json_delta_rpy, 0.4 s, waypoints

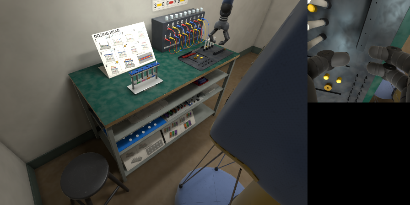R 648 -716 902, -1 1 -100, -98 -19 1, 29, tips 0 -26 159, 15 25 160, -15 25 160. Base. Camera 26 554 1474, 54 -49 -68, -67 -74 -1

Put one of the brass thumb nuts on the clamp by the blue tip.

{"arm": {"position": {"x": -11.8, "y": -128.9, "z": -37.2}, "rotation": {"roll": -0.5, "pitch": -0.1, "yaw": 1.8}, "thumb": {"thumb_x": 0.0, "thumb_y": 0.2, "thumb_z": -0.1}, "index": {"index_x": 0.0, "index_y": 0.3, "index_z": -0.3}, "middle": {"middle_x": 0.0, "middle_y": -0.1, "middle_z": 0.1}}}
